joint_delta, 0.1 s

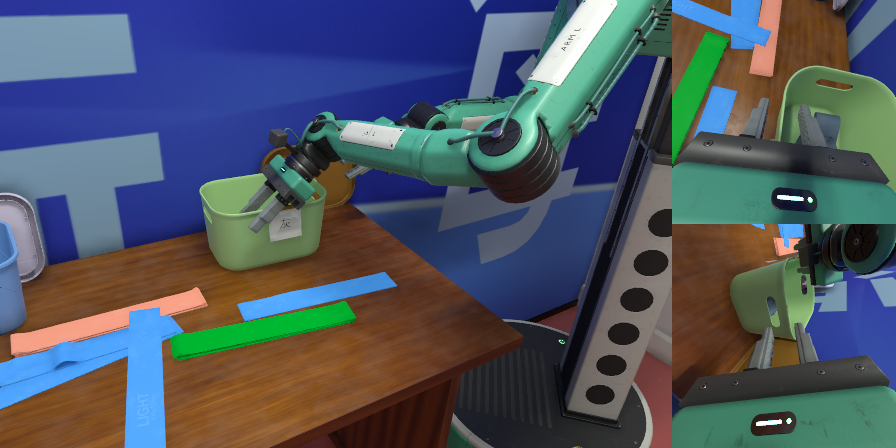R joints 6 0 -46 90 -3 -26 98, 530 157 155, 69 62 -38, 28 25 93, 28. L joints 28 36 -50 85 -3 -72 -90, 661 376 117, 57 46 -68, 66 -75 5, 40. Torso joints 806. Camera 313 1194 593, 20 -86 -48, -97 -25 5

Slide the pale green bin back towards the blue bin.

L500500500499501501500460
